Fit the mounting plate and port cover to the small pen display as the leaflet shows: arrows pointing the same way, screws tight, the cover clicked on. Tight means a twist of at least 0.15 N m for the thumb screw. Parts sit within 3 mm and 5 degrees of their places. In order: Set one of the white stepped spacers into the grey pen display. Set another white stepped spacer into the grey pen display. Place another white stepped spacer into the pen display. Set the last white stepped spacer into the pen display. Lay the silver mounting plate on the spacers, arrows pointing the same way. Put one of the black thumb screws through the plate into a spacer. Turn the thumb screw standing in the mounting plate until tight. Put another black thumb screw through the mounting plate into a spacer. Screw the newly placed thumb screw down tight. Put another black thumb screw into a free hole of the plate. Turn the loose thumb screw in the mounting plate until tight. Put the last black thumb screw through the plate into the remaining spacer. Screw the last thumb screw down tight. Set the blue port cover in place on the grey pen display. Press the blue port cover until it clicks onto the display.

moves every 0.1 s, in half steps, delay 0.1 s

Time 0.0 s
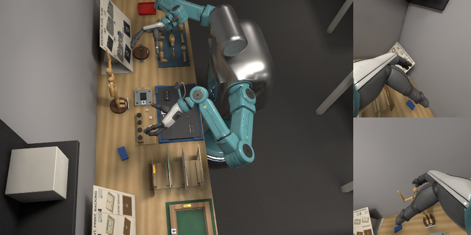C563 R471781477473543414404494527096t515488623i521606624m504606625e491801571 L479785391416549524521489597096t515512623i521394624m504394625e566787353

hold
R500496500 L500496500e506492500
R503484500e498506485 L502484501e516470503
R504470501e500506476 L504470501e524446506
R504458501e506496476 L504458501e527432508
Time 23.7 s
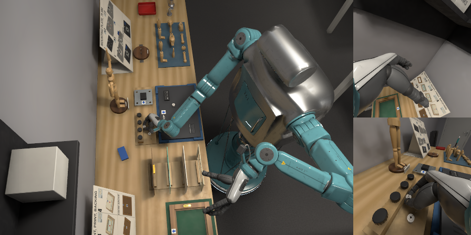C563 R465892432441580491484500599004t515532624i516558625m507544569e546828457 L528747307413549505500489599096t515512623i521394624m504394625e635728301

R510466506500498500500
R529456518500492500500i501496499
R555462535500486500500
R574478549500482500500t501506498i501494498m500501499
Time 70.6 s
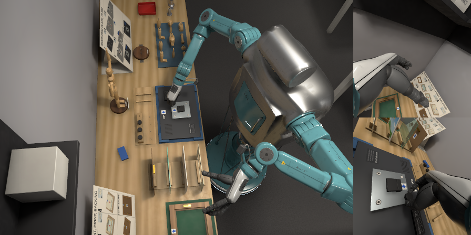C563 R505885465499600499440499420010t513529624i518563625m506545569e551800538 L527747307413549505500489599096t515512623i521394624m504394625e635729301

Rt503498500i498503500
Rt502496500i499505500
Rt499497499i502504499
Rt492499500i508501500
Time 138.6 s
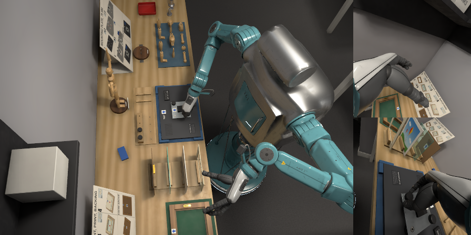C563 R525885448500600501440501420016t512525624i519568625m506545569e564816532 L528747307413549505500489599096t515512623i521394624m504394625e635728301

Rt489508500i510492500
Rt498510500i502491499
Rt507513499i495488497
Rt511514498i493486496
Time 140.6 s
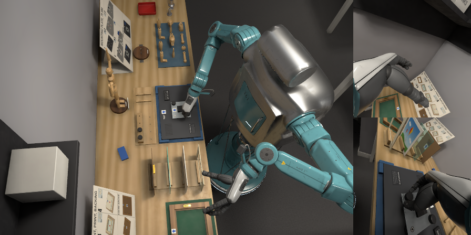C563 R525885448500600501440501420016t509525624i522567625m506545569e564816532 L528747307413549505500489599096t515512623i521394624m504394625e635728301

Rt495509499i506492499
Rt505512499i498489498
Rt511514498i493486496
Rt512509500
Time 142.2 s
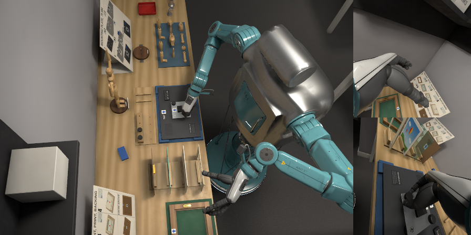C563 R525885448500600501440501420013t516527625i515565625m506545569e564815532 L528747307413549505500489599096t515512623i521394624m504394625e635728301

Rt492499499i508501499
Rt486503500i513497500
Rt485507500i514493500
Rt490508500i508492500
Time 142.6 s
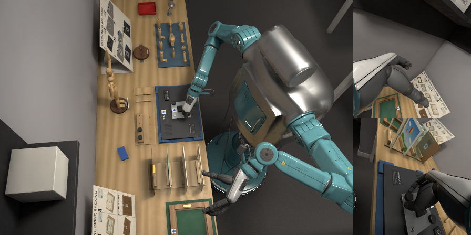C563 R525885448500600501440501420014t506526624i525566625m506545569e564816532 L528747307413549505500489599096t515512623i521394624m504394625e635728301

Rt500511500i500490499
Rt508513499i494487497
Rt511514498i493487496
Rt512508499i494491497
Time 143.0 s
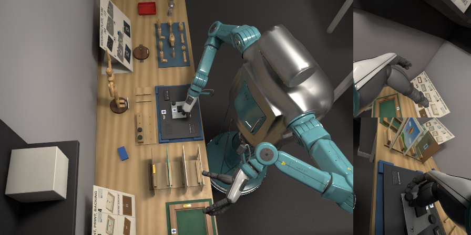C563 R525885448500600501440501420001t502535625i529557625m506545569e564816532 L528747307413549505500489599096t515512623i521394624m504394625e635728301

Ri494491496
Rt512508498
Rt512510497i494490495
Rt513511496i494490495
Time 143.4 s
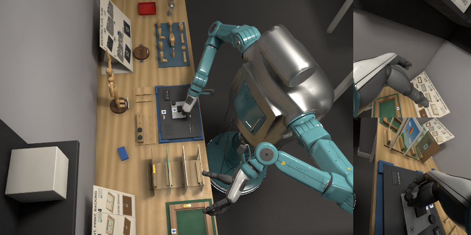C563 R525885448500600501440501420004t505532625i526559625m506545569e564816532 L528747307413549505500489599096t515512623i521394624m504394625e635728301

Rt513512496i494489495
Rt512513495i495488495
Rt511515495
Ri499486496
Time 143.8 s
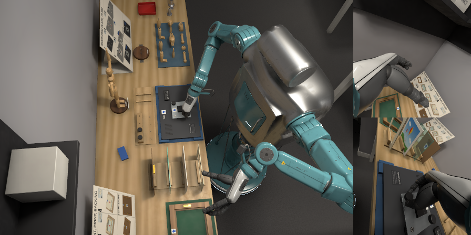C563 R525885448500600501440501420010t512529624i517563625m506545569e564816532 L528747307413549505500489599096t515512623i521394624m504394625e635728301

Rt503499500i498502500
Rt502496499i499505500
Rt500496500
Rt495497500i505502500
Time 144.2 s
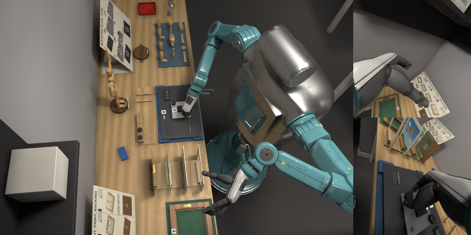C563 R525885448500600501440501420014t517527624i515566625m506545569e564816532 L528747307413549505500489599096t515512623i521394624m504394625e635728301

Rt487501500i511499500
Rt484506500i515494500
Rt487508500i511493500
Rt497510500i504491499
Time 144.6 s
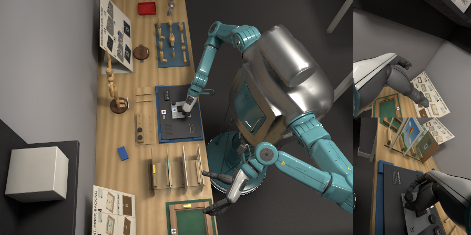C563 R525885448500600501440501420012t503528624i528564625m506545569e564816532 L528747307413549505500489599096t515512623i521394624m504394625e635728301

Rt506512499i496488497
Rt511514498i493486496
Rt512509499i494490497
Ri494491497
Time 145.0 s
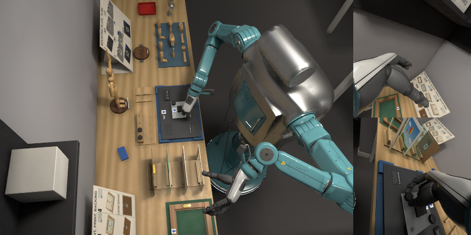C563 R525885448500600501440501420001t502535624i529557625m506545569e564816532 L528747307413549505500489599096t515512623i521394624m504394625e635728301

Rt512508498i494491496
Rt512509497i493491495
Rt512510496i493490495
Rt513512496i494490495
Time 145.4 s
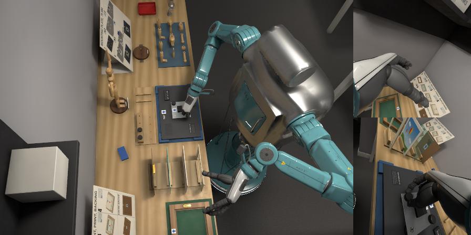C563 R525885448500600501440501420006t506532625i525560625m506545569e564816532 L528747307413549505500489599096t515512623i521394624m504394625e635728301

Rt512513496i495488496
Rt511515496i496488496
Rt510515495
Rt504500499i497501500
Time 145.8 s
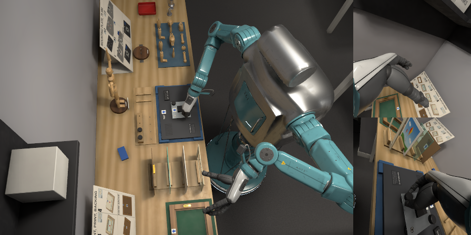C563 R525885448500600501440501420010t514529625i517563625m506545569e564815532 L528747307413549505500489599096t515512623i521394624m504394625e635728301

Rt502497499i498504500
Rt501496500i499505500
Rt497497500i502503500
Rt491500500i509500500
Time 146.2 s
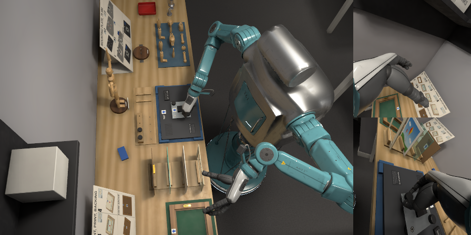C563 R525885448500600501440501420015t517526624i515567625m506545569e564816532 L528747307413549505500489599096t515512623i521394624m504394625e635728301

Rt485504500i514496500
Rt485507500i514493500
Rt492509500i507492499
Rt502511499i499489498
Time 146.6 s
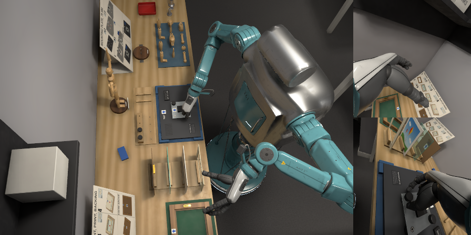C563 R525885448500600501440501420010t500529625i530563625m506545569e564816532 L528747307413549505500489599096t515512623i521394624m504394625e635728301

Rt510514498i493487496
Rt511513498i493487496
Rt512508499i494491497
hold
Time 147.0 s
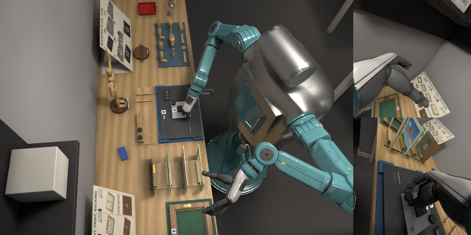C563 R525885448500600501440501420001t502535624i528557625m506545569e564816532 L528747307413549505500489599096t515512623i521394624m504394625e635728301

Rt513508498i494491496
Rt513510497i494491495
Rt513511496i493490495
Rt513512495i494489495
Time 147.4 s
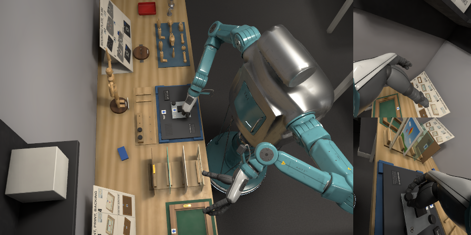C563 R525885448500600501440501420006t507531625i524561625m506545569e564816532 L528747307413549505500489599096t515512623i521394624m504394625e635728301

Rt512514495i495488495
hold
Ri499486496
Rt503498500i498503500
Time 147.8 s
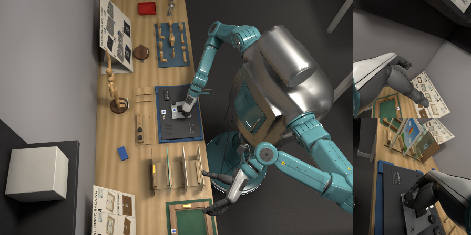C563 R525885448500600501440501420010t515529624i517563625m506545569e564816532 L527747307413549505500489599096t515512623i521394624m504394625e635728301

Rt502495500i498505500
Rt500496500i500505500
Rt493498500i506502500
Rt486502500i512498500
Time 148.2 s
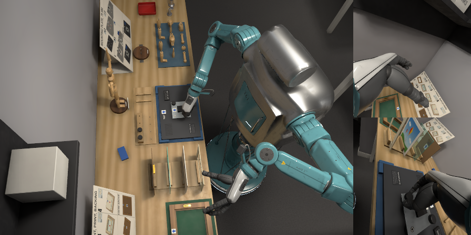C563 R525885448500600501440501420016t516525624i515568625m506545569e564816532 L528747307413549505500489599096t515512623i521394624m504394625e635728301

Rt484507500i515493500
Rt489508500i510492500
Rt498510499i502491499
Rt507513499i495488497
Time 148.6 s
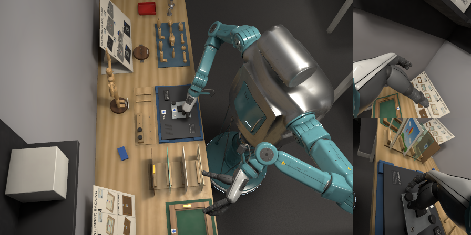C563 R525885448500600501440501420007t500531625i531561625m506545569e564816532 L528747307413549505500489599096t515512623i521394624m504394625e635728301

Rt511514498i492486496
Rt512507499i494490497
hold
Rt512507498i495491496
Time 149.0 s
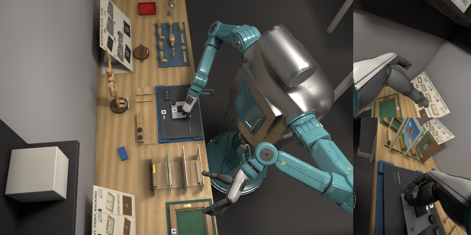C563 R525885448500600501440501420001t504535624i527558625m506545569e564816532 L528747307413549505500489599096t515512623i521394624m504394625e635728301

Rt512509497i494491495
Rt512510497i493490495
Rt512511496i494489495
Rt512513495i495488495
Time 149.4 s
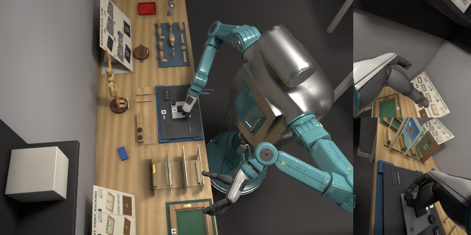C563 R525885448500600501440501420007t508531625i522561625m506545569e564816532 L528747307413549505500489599096t515512623i521394624m504394625e635728301

Ri496487495
Rt509515495
Rt503499500i498501500
Rt502496500i500504500
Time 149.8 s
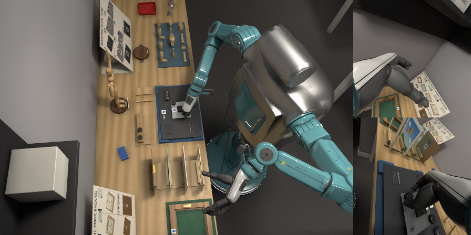C563 R525885448500600501440501420010t516529624i515563625m506545569e564815532 L528747307413549505500489599096t515512623i521394624m504394625e635728301

Rt501496500i500505500
Rt496497500i503503500
Rt489500500i510500500
Rt484505500i514495500
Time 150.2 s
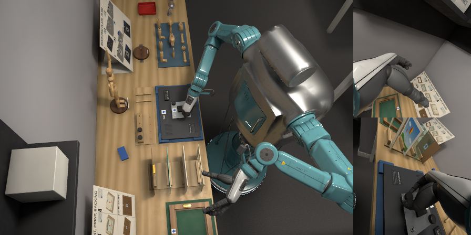C563 R525885448501600501440501420016t514525624i517568625m506545569e564816532 L528747307413549505500489599096t515512623i521394624m504394625e635728301

Rt486508500i513493500
Rt494509499i505492499
Rt504512499i497489498
R500502500t511514498i493486496
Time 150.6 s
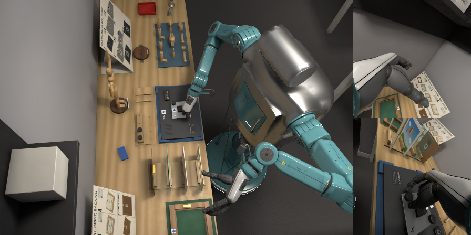C563 R525885448500600501440501420004t500533624i531560625m506545569e564816532 L528747307413549505500489599096t515512623i521394624m504394625e635728301

Rt513509499
Ri495491497
Ri494491496
Rt512509498i493491496
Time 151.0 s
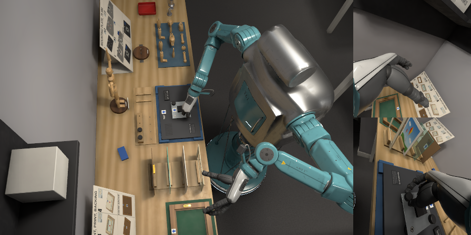C563 R525885448500600501440501420002t503534624i528558625m506545569e564816532 L528747307413549505500489599096t515512623i521394624m504394625e635728301

Rt513510497i493490495
Rt514511496i494490495
Ri494489495
Rt512514495
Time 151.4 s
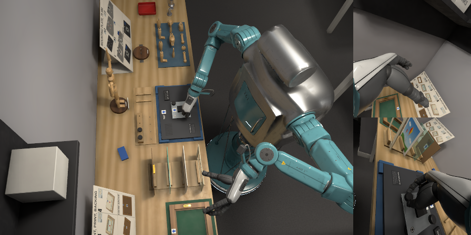C563 R525885448500600501440501420008t509530624i522562625m506545569e564816532 L528747307413549505500489599096t515512623i521394624m504394625e635728301

Rt510515495i497487496
Rt504500499i497501500
Rt503497500i498503500
Rt502495500i499505500
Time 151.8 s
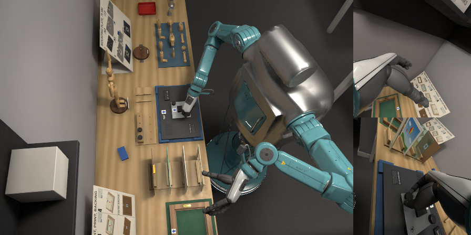C563 R525886448500600501440501420011t515528624i515564625m506545569e564816532 L528747307413549505500489599096t515512623i521394624m504394625e635728301

Rt499497500i501503500
Rt492499500i508501500
Rt485503500i513497500
Rt484507500i514493500
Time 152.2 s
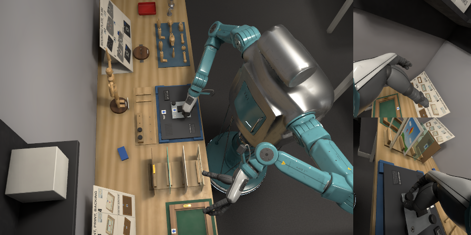C563 R525886448501600501440501420016t512525624i520568625m506545569e564816532 L528747307413549505500489599096t515512623i521394624m504394625e635728301

Rt491508500i509492500
Rt501511499i501490498
Rt509513499i494487497
Rt511514498i492487496
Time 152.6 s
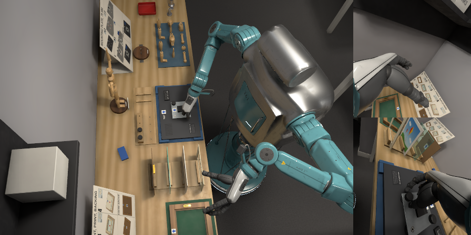C563 R525886448500600501440501420002t501534624i530558624m506545569e564816532 L528747307413549505500489599096t515512623i521394624m504394625e635728301

Rt512508499i494491497
hold
Rt512509498i494491496
R500500500t512510497
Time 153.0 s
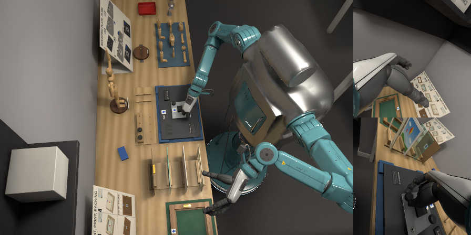C563 R525886448500600501440501420003t504533625i527558625m506545569e564816532 L528747307413549505500489599096t515512623i521394624m504394625e635728301

Rt513511496i494490495
Rt513512496i494489495
Rt512513495i494488495
Rt511515495
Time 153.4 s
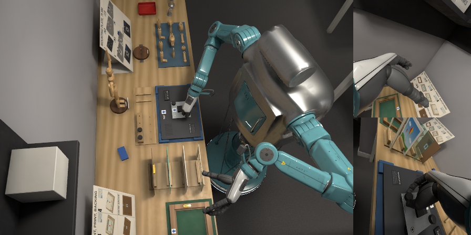C563 R525886448500600501440501420009t511529625i520562625m506545569e564816532 L528747307413549505500489599096t515512623i521394624m504394625e635728301

hold
Rt502499500i498502500
Rt501496500i499505500
Rt499496500i499505500
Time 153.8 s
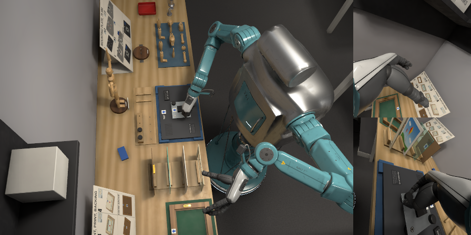C563 R525886448500600501440501420012t517528625i515564625m506545569e564816532 L527747307413549505500489599096t515512623i521394624m504394625e635728301

Rt494498500i504503500
Rt488501500i511499500
Rt485506500i515494500
Rt488508500i512492500
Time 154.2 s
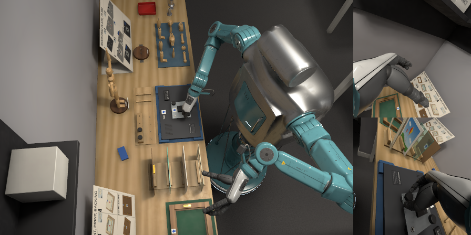C563 R525886448500600501440501420015t508526625i523567625m506545569e564816532 L528747307413549505500489599096t515512623i521394624m504394625e635728301

Rt496509499i504491499
Rt505512499i496488498
Rt510514498i492486496
Rt512509499i494490497
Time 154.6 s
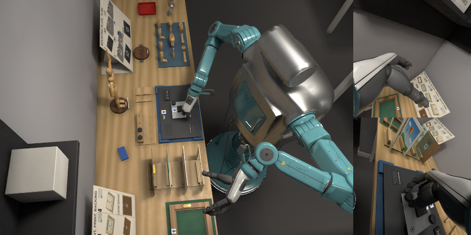C563 R525886448500600501440501420001t502535624i529557625m506545569e564816532 L528747307413549505500489599096t515512623i521394624m504394625e635728301

hold
Rt512508498i494491496
Rt512509497
Rt513510497i493491495
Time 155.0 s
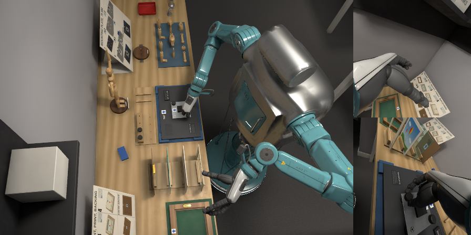C563 R525885448500600501440501420004t504533625i526559625m506545569e564816532 L528747307413549505500489599096t515512623i521394624m504394625e635728301

Rt513512496i494490495
Rt512513496i494489495
Rt511514495i496487495
hold
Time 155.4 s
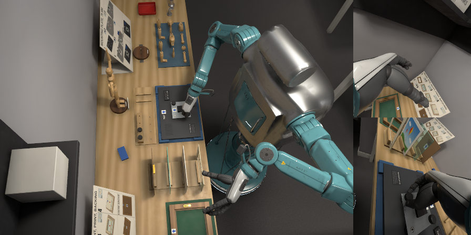C563 R525886448500600501440501420009t512529625i519563625m506545569e564816532 L528747307413549505500489599096t515512623i521394624m504394625e635728301

Rt504500500i497501500
Rt502497500i498504500
Rt502496500i499505500
Rt498497500i503503500
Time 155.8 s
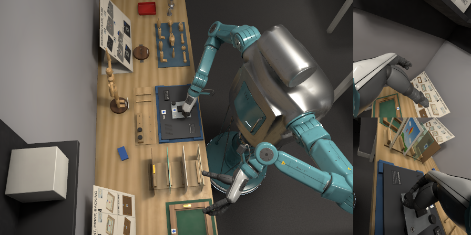C563 R525886448500600501440501420013t516527625i515566625m506545569e564816532 L528747307413549505500489599096t515512623i521394624m504394625e635728301

Rt491500500i509500500
Rt485504500i514496500
Rt485507500i513493500
Rt492509499i507492499
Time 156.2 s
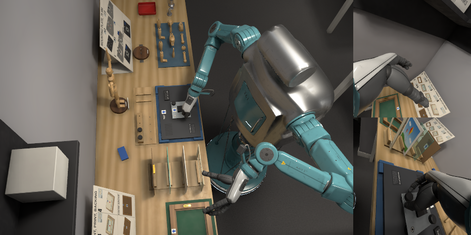C563 R525886448500600501440501420013t505527625i527565625m506545569e564816532 L528747307413549505500489599096t515512623i521394624m504394625e635728301

Rt502511499i499490498
Rt509514498i493487496
Rt511513498i493487496
Rt512508499i494491497
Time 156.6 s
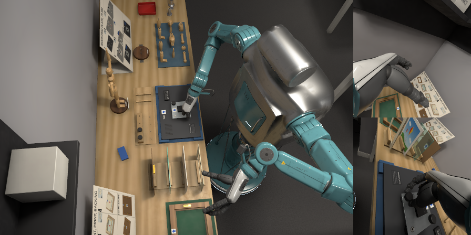C563 R525886448500600501440501420001t502535624i528557624m506545569e564816532 L528747307413549505500489599096t515512623i521394624m504394625e635728301

hold
Rt513508498i494491496
Rt513510497i494491496
Rt513511496i494490495
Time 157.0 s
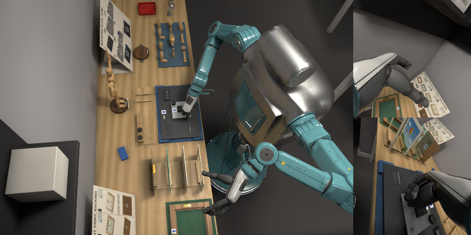C563 R525885448500600501440501420005t505532625i526559625m506545569e564816532 L528747307413549505500489599096t515512623i521394624m504394625e635728301

Rt513513495i494489495
Ri495488495
Rt510515495
Ri499487496
